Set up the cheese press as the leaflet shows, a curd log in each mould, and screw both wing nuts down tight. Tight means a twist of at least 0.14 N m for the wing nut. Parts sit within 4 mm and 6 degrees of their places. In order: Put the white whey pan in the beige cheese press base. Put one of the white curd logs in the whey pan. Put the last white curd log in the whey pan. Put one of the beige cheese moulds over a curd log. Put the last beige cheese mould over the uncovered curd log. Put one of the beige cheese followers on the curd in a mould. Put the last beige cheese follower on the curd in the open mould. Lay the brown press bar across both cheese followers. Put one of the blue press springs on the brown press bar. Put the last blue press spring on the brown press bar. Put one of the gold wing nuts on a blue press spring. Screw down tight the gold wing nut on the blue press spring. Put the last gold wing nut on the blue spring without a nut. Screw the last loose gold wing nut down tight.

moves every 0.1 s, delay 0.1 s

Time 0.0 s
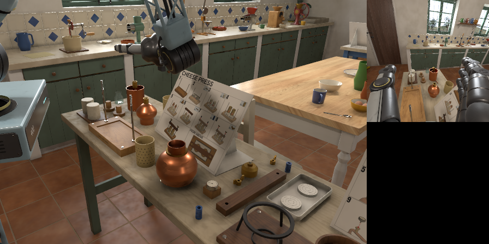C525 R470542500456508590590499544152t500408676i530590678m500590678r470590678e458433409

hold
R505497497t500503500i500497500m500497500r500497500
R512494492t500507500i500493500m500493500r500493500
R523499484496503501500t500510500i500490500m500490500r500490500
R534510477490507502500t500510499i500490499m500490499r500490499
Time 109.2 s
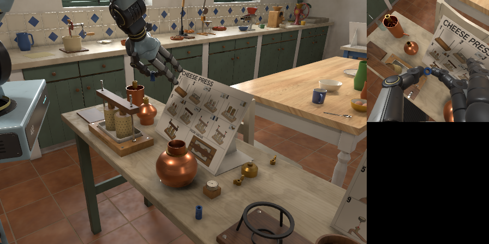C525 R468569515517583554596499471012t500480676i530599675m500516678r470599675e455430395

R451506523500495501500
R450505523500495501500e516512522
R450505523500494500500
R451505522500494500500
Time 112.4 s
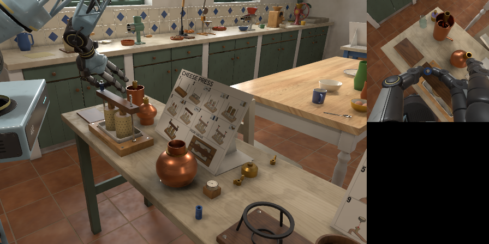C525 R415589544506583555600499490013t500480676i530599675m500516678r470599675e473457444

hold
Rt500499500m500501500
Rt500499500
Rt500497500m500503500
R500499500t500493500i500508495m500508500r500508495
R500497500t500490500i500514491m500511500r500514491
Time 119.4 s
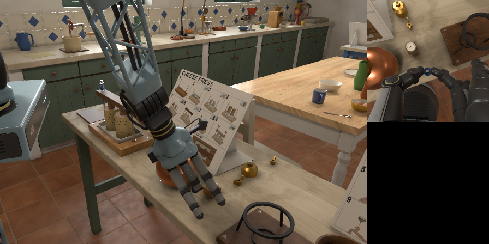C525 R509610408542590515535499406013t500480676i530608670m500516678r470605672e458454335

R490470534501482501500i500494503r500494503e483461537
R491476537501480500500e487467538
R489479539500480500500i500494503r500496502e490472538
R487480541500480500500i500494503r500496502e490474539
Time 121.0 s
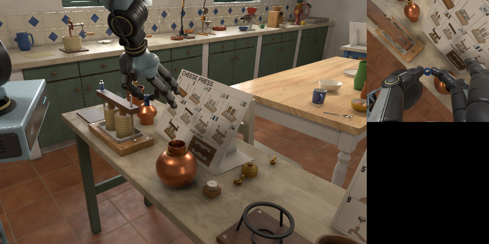C525 R471575472506590544599499488013t500480676i530595676m500516678r470594677e427416393

R476484539500480501500
R478490540501481501500
R480499537501482501500
R487509526501485500500
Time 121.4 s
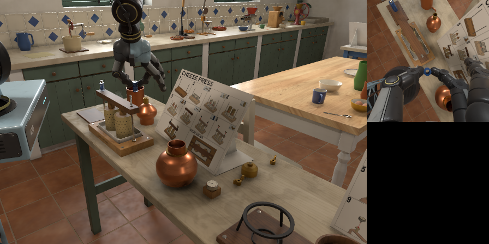C525 R459570490492590543598500519013t500480675i530595676m500516678r470594677e425416402

R494515513501490500500
R498512503501495501500
hold
R500500500500500500500
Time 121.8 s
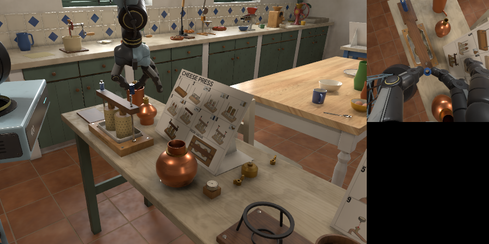C525 R458574493487590543596500529013t500480675i530595676m500516678r470594677e434419403

hold
hold
hold
hold
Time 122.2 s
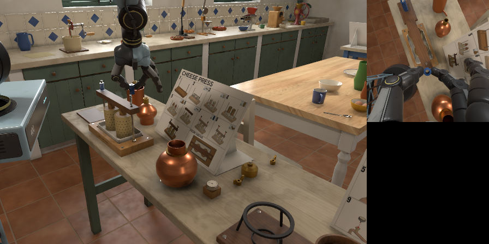C525 R458574493488590542596500528013t500480675i530595676m500516678r470594677e434419404

hold
R496501507501500499500
R493503514
R493507513
R496510508
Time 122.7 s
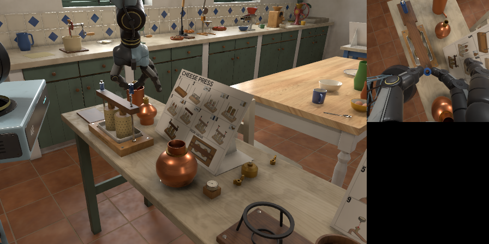C525 R456575497488589543596499528013t500480675i530595676m500516678r470594677e436420406

R498513502
R500516500
R500520500
R500523500
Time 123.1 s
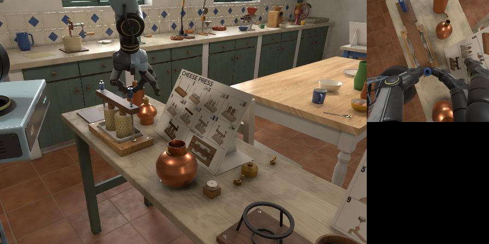C525 R455581498488589543596499528013t500480676i530595676m500516678r470594677e444424408

R499519499
R499513499
R500506499
R500502500
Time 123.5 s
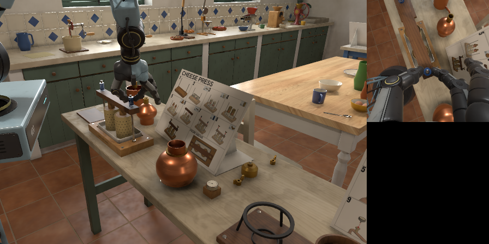C525 R455588498488589543596499528013t500480675i530595676m500516678r470594677e451428409

R500500500
hold
Rt500507497m500490496
Rt500502499m500496499
R500500500501500500500t500499500m500501500
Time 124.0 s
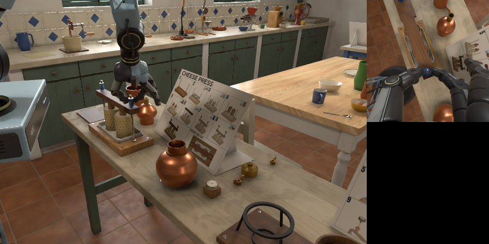C525 R455589498488589543596499528013t500479675i530595676m500516678r470594677e451428409

hold
R501500500500500500500t500499500m500501500
R500500500t500499500
Rt500497500m500503500
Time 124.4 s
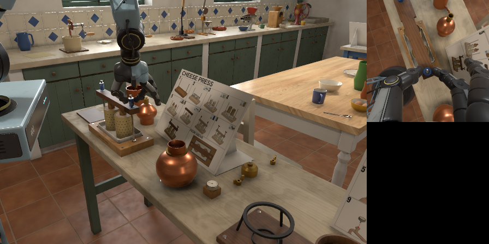C525 R455589498488589544596499528017t500478676i530595676m500518678r470594677e452429408

R500499499t500492500i500510495m500509500r500510495
R500497500t500490500i500519489m500512500r500519489
R500487500t500488500i500520488m500512500r500523486
R503475500t500488500i500518488m500511500r500519487
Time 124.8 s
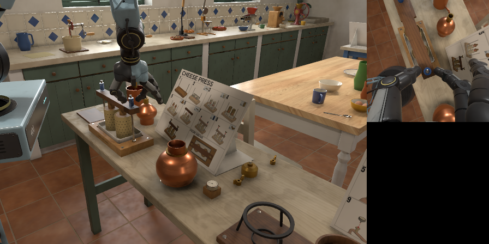C525 R455586498488589544596499528036t500469676i530611667m500528678r470610668e449427408

R511463497t500488500i500511492m500511500r500513491
R521458495t500488500i500508494m500512500r500507494
R536464493498497499500t500489500i500505496m500511500r500504497
R548475491497495499500t500493500r500502498
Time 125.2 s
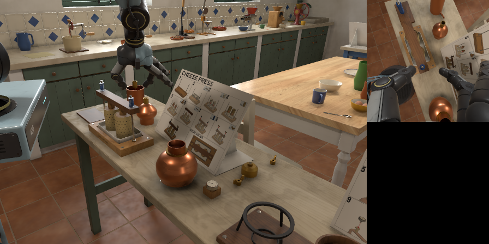C525 R464571496489590543595498530063t500456676i530624658m500542678r470623658e434419405

R555487490496494499500
R557495488496494498500t500499500
R557499488496494497500r500503497
R557500489496495497500r500503497
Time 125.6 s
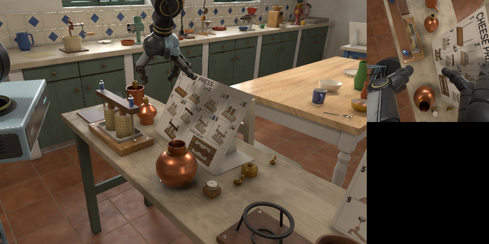C525 R487567491488592537592497538069t500452676i530625657m500545678r470621660e441422405

R557500488496495497500
R556500488496494497500
R556500488496494497500
R556500489496495497500r500503497
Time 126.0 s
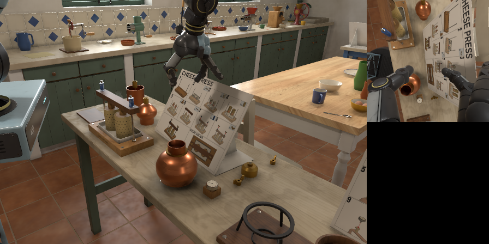C525 R511567487488594531589496546070t500452676i530625657m500545678r470620661e452429406

R556500489496495497500
R556500489496494497500
R556500488496494496500r500503497
R556500489496495496500r500503497
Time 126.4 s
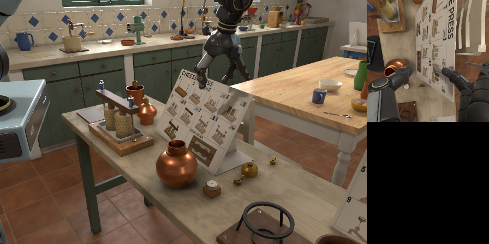C525 R535567482489596524584496554070t500452676i530625657m500545678r470618662e464438408

R556500488496495497500r500506494
R556500489496494497500
R556501488496494497500e529529504
R555502489496495496500e529532504
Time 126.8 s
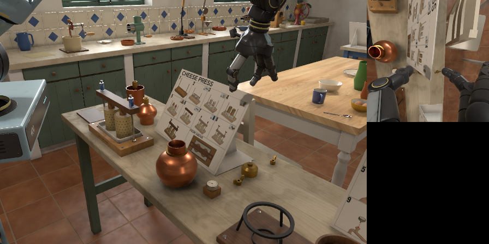C525 R559567477490598518579497561070t500452676i530625657m500545678r470619662e477449411

R554510489496495496500e529536507
R551519490496494497500e529539511
R541532493497494497500
R530544495497494496500
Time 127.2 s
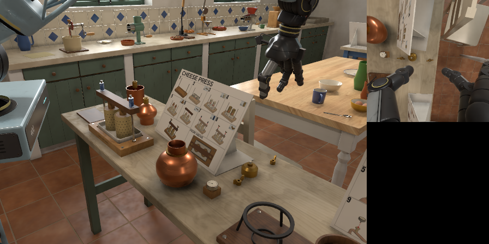C525 R579572473492599512574497567070t500452676i530625657m500545678r470619662e486462413

R517553497496495496500
R507556500496495496500
R501558501496494496500
R499557501496494497500
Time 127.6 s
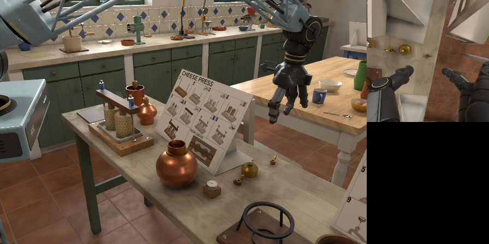C525 R585594472496600506569498573070t500452676i530625657m500545678r470619662e495476418

R498556502497494497500
R498552502497495497500
R498539500498496497500
R498526500498497498500
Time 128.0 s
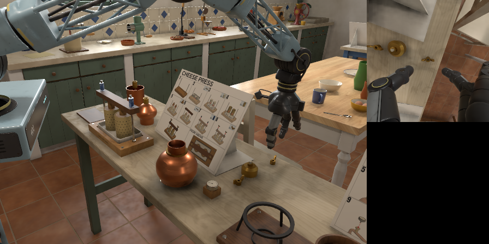C525 R585618472499600501562500578070t500452676i530625657m500545678r470619662e500489424

R498512500
R499504501
hold
hold
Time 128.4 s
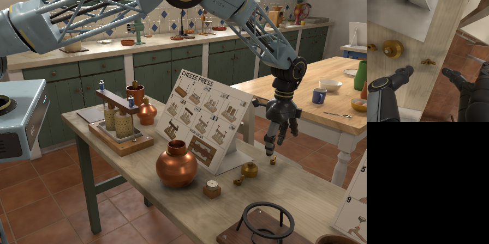C525 R585622472500600500561500579070t500452676i530625657m500545678r470619662e500491425

hold
R501508500t500504500m500496500
R501517500501501499500t500505500m500495500
R501525500t500505500m500495500
R500527500t500505500m500495500
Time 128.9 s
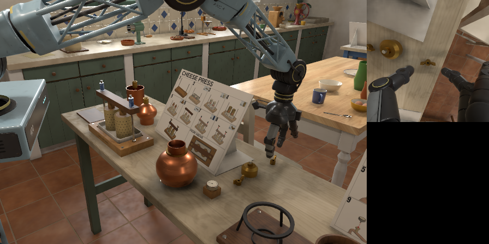C525 R586626472500600501562499579063t500455676i530625657m500542678r470619662e501495425

R500522500t500505500m500495500
R499516500t500505500m500495500
R500507499t500505500m500494500
R500503500t500505500m500494500
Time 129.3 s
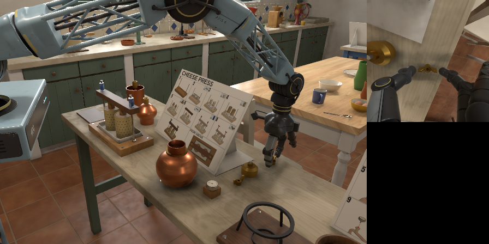C525 R585635472500600501562499579053t500460676i530625657m500537678r470619662e503499426

Rt500505500m500494500
Rt500505500m500494500
Rt500502500m500497499
Rt500505499i500498502m500492498r500504497
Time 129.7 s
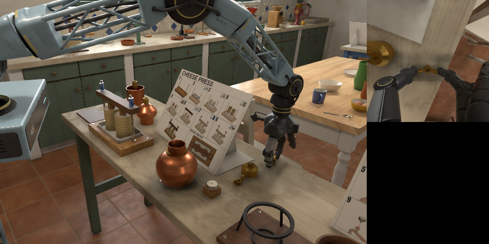C525 R586635472501600501562499579045t500464676i530625657m500532679r470619662e503499426

R500498500t500508498i500494505m500486496r500499500
R500489500t500510497i500491508m500484495r500495504
R500477499t500511497i500492507m500484495r500492506
R500462499i500492506r500492506
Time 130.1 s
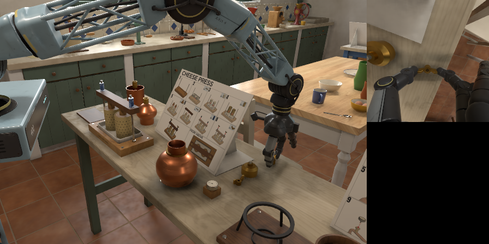C525 R586632472501600501562499579043t500465676i530618663m500531678r470617663e502496426

R500452500i500492506r500492505e491472493
R500446500i500494504r500492505e490470492
R500445500r500492505
R500444500r500492505
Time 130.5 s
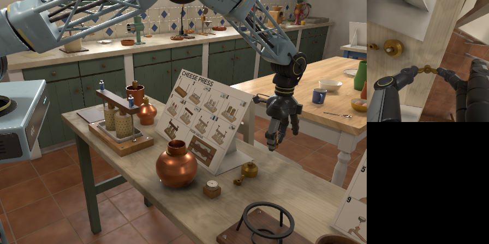C525 R586615472501600501562499579042t500465676i530609670m500531678r470608669e498486423

R500444500i500497502m500484496r500493504
R501444500i500496503
R500444501
R495445503i500499500r500498501
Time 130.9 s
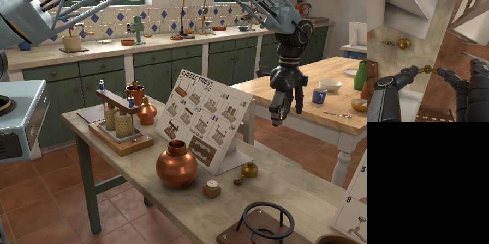C525 R586588472501600501562499579042t500465676i530606672m500531678r470600675e491471421

R490447505i500502498
R478454510
R467463515
R457477519
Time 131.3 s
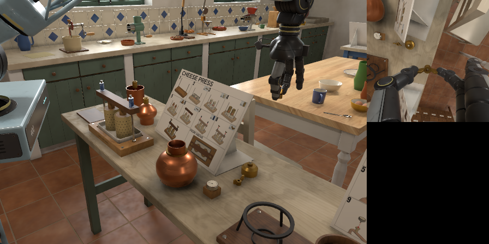C525 R579568475501600501562498579042t500465676i530601674m500531678r470598675e482458421

R452489521499501501500
R450499522e477476504
R450503523500501501500
R449504522
